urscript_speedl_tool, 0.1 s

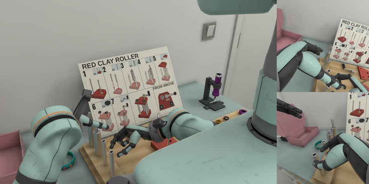R -65 486 543, -69 53 -50, -58 0 81, 16, tips 13 19 104, 13 59 105, 5 37 62. L -124 378 525, 56 56 61, 80 -18 -57, 81, tips 13 10 103, 18 -89 104, 3 -89 105. Base. Camera 614, 0 48 88, 100 0 0

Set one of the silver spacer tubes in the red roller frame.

speedl(in_tool([0.007, 0.000, 0.058, 0.00, 0.00, 0.00]), a=5) # right
rq_move(215) # right
set_thumb([0.004, 0.017, 0.006]) # right
set_index([0.003, -0.013, 0.007]) # right
set_middle([0.000, 0.000, 0.000]) # right
speedl(in_tool([0.000, 0.000, 0.000, 0.00, 0.00, 0.00]), a=5) # left
rq_move(0) # left
set_thumb([0.000, 0.000, 0.000]) # left
set_index([0.000, 0.000, 0.000]) # left
set_middle([0.000, 0.000, 0.000]) # left
set_base([0.000, 0.000, 0.00])
